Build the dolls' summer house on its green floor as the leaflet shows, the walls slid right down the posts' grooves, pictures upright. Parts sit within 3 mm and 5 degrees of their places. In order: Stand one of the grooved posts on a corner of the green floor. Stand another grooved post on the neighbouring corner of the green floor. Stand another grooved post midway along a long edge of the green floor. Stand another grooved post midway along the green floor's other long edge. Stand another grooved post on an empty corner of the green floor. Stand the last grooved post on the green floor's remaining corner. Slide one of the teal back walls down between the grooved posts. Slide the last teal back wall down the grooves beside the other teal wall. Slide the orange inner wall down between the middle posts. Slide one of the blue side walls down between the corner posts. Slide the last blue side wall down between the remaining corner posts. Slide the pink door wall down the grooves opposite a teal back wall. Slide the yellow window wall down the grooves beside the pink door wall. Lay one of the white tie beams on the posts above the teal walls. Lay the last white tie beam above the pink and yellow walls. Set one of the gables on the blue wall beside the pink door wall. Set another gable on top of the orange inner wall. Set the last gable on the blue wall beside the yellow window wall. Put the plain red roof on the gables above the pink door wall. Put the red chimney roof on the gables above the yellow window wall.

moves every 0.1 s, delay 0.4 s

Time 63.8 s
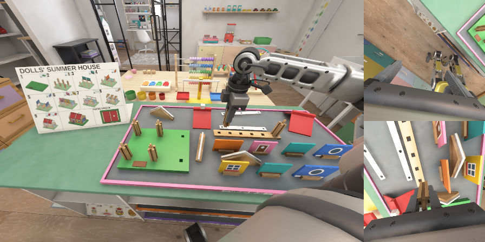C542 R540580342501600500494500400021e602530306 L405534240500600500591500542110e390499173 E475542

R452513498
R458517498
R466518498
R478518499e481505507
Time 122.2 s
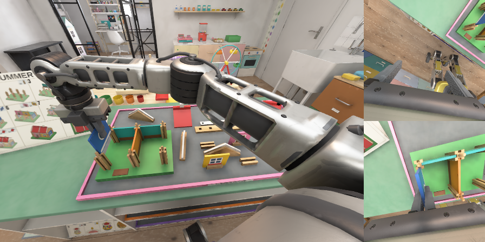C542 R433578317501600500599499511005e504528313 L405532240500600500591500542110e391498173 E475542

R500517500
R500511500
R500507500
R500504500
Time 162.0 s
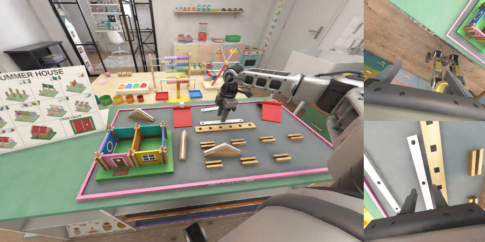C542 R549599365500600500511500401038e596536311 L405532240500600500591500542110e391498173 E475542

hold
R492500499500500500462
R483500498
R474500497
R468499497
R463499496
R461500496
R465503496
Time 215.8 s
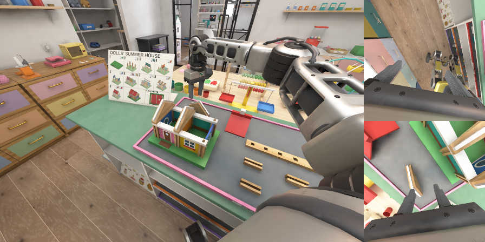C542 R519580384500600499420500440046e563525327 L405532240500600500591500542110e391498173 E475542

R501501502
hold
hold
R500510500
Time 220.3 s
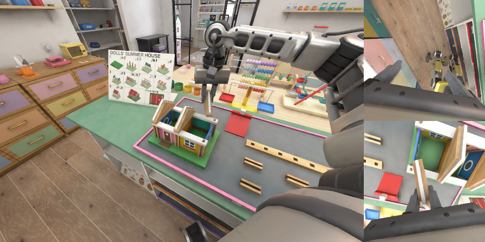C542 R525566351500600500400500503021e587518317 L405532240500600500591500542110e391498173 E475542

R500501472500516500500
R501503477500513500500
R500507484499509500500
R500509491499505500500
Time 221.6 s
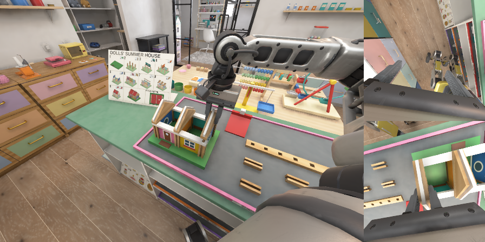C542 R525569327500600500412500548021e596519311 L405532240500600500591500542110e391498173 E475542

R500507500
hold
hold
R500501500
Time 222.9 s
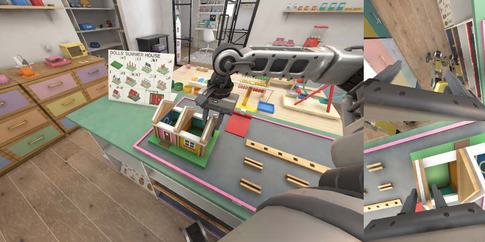C542 R526575327500600500413500549036e596521311 L405532240500600500591500542110e391498173 E475542

R508462499500498500500
R525471495500494500500
R542485493500490500500
R550498492500488500500
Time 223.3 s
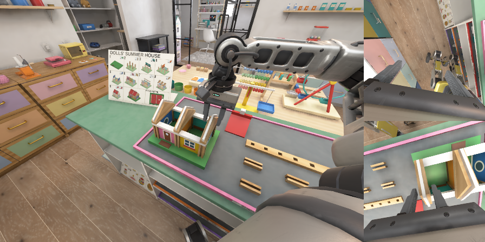C542 R526566327499600500413499549036e596519310 L405532240500600500591500542110e391498173 E475542

R551507491500488500500
R552510491500488499500
R552510491499488499500
R551510491500488499500
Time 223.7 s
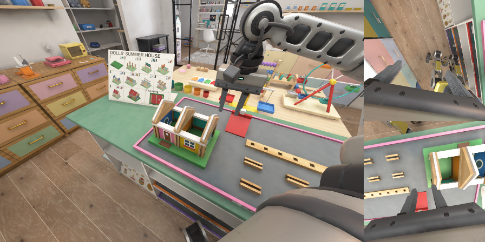C542 R539558325499600500408499539036e603520304 L405532240500600500591500542110e391498173 E475542

R551510491500488499500
R552510491500488500500
R552510491500488500500e509509452
R552510491500487499500e506497454
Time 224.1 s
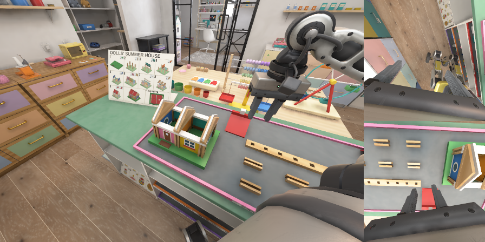C542 R565563320499600500402499519036e619534280 L405532240500600500591500542110e391498173 E475542

R551509492500487499500e504490456
R551509492500488499500e501483461
R552509491500488499500e499478464
R552509491501488500500e496474468
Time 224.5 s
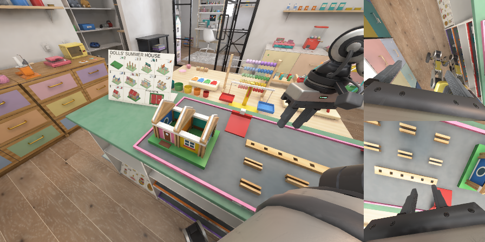C542 R588567316499600500400499500036e623538259 L405532240500600500591500542110e391498173 E475542

R551509492501487500500e496479477
R551509492500487499500e497491485
R551510492500488499500e498499490
R551510491500488499500e499503494
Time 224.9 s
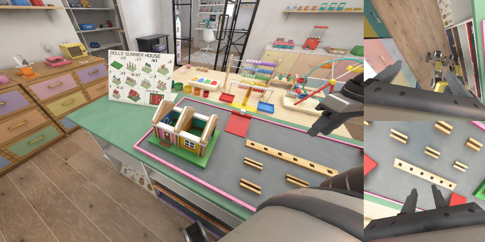C542 R611572312499600500402499482036e623529242 L405532240500600500591500542110e391498173 E475542

R551510491500487499500e500503499
R551510492500487500500e501504504
R551510492500488500500
R551510492500488499500
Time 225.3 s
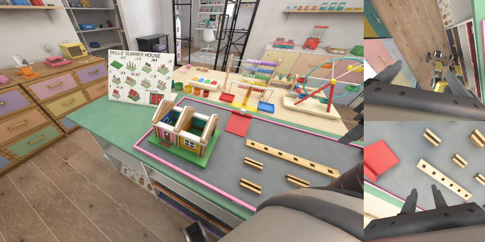C542 R634575308500600500407499464036e622527238 L405532240500600500591500542110e391498173 E475542

R550510492500488499500
R545510493500489500500
R538509495500490500500
R527509497500492499500
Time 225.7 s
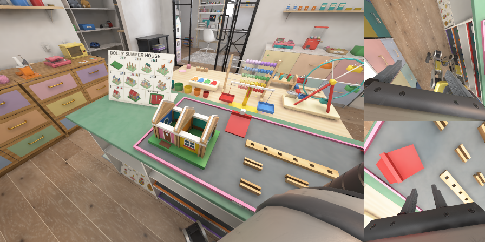C542 R657580304500600499415499447036e622528241 L405532240500600500591500542110e391498173 E475542

R517509499501495499500
R508506501
R502502501
hold
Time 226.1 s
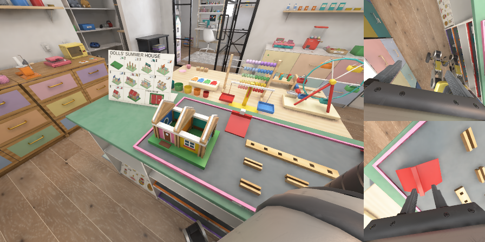C542 R674584301499600499424499435036e623529250 L405532240500600500591500542110e390498173 E475542

hold
hold
hold
R500500501
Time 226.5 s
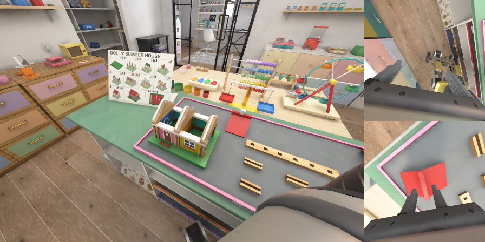C542 R676585301500600500425500434036e624529252 L405532240500600500591500542110e391498173 E475542

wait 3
R500507501
R500513501e501507501
R500513500e500508501
R500510499499501500500e499505500
R500506499
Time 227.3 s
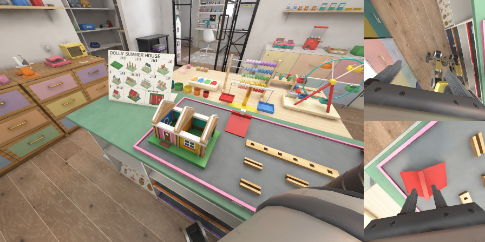C542 R676586301500600500425500434036e624530252 L405532240500600500591500542110e391498173 E475542

R500504500500500500500
hold
hold
R500500500
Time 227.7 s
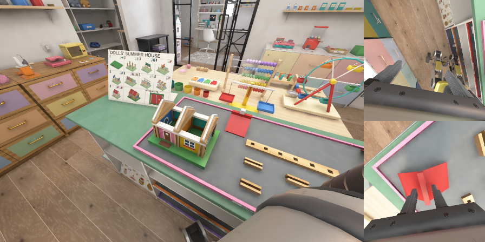C542 R676591301500600499425500434036e624532253 L405532240500600500591500542110e391498173 E475542

hold
R500500500500500500464
hold
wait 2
R500499500
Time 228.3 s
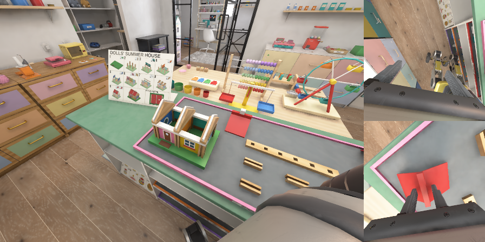C542 R676591301500600500425500434036e624532253 L405532240500600500591500542110e391498173 E475542

R500494500
R500488500
R500479500
R500473500
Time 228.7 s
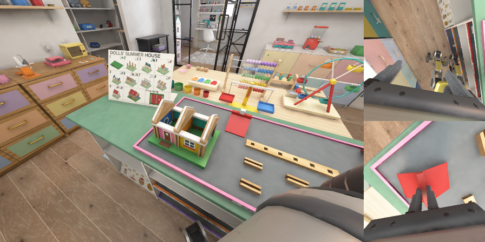C542 R676591301500600500425500434013e623532253 L405532240500600500591500542110e391498173 E475542

R500474500
R500480500
R500489500
hold
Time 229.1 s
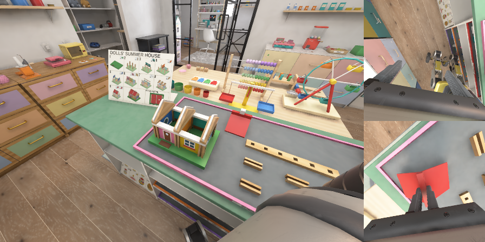C542 R676584301500600500425500434013e623530252 L405532240500600500591500542110e391498173 E475542

hold
hold
hold
R490497502
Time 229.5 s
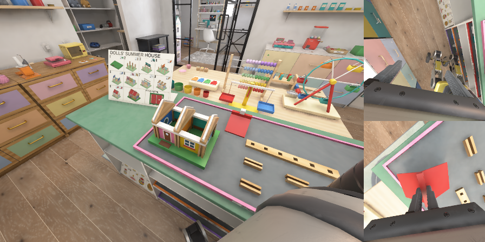C542 R676577301500600500425500434013e623526253 L405532240500600500591500542110e391498173 E475542

R479494505500499500500e500502486
R469491507500498500500
R461489509500498500500
R456487510500498501500
R453486511500497501500
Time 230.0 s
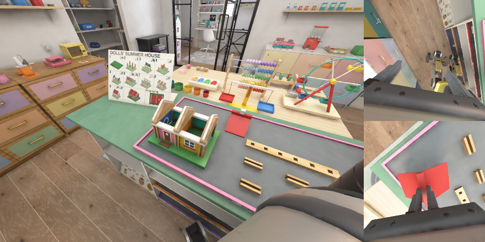C542 R672576302500600499425500434013e623527250 L405532240500600500591500542110e391498173 E475542

R452487512500497501500
R451487512500497501500
R452486511e499491500
R452486511500498500500e499488503
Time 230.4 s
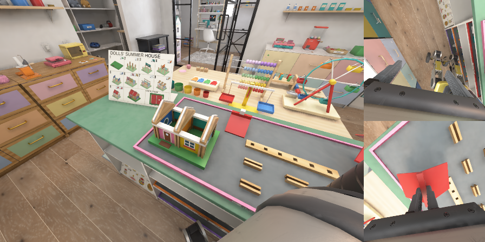C542 R656572306500600500427500431013e623526244 L405532240500600500591500542110e391498173 E475542

R451487512500497500500e499486506
R451487512500497501500e499484510
R452487512500497501500e500490514
R452486512500497501500e500490518
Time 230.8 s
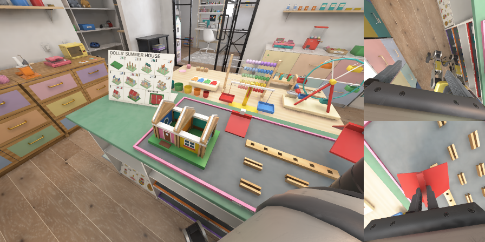C542 R635566311501600500430500429013e622523241 L405532240500600500591500542110e391498173 E475542

R452486512500497501500e500490520
R451487512500498501500e500494526
R452487512500498501500e499494529
R452487512500497500500e497491531
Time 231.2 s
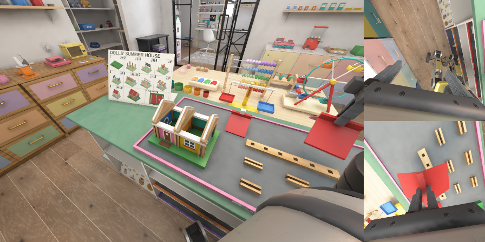C542 R610559317501600500434500425013e622516247 L405532240500600500591500542110e391498173 E475542

R452487511500497500500e494489534
R454487511500497501500e492490535
R462490509500498501500e493499533
R470492507500498501500e494509532
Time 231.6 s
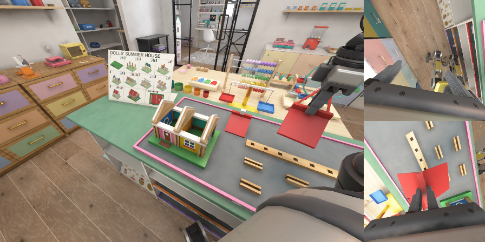C542 R592554322501600500436500423013e621514256 L405532240500600500591500542110e391498173 E475542

R474492507e494513531
R476493507e492505526
R477494506500499500500e490487516
R476493506e487467506
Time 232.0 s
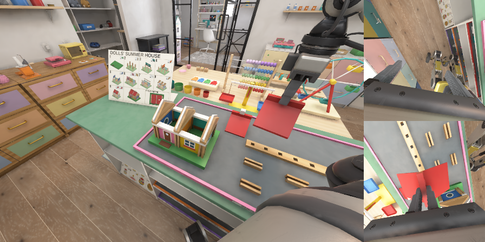C542 R572548326501600499440500420013e618512275 L405532240500600500591500542110e391498173 E475542

R475492506501498501500e484462503
R472492507e479463506
R464491509500498500500
R455492512500497500500
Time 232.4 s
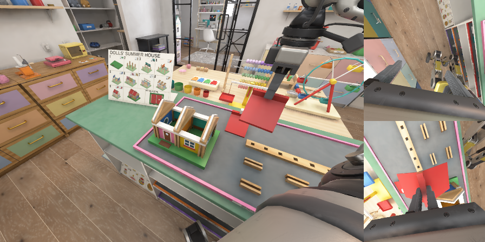C542 R562546329501600499440500420013e615511282 L405532240500600500591500542110e391498173 E475542

R450498512501497501500e462472523
R450504512501497501500e462480524
R451508512500497501500e459483523
R450509513500497501500e460492526
